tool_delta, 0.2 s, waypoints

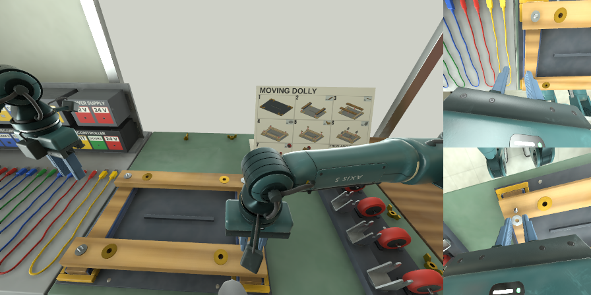R 63 396 188, 0 100 1, -100 0 5, 22. L -361 312 320, 0 100 0, 95 1 -30, 34. Base. Camera 477, 0 60 80, 100 0 0

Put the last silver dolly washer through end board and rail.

R505500503500500500478 L500500500 B500500500
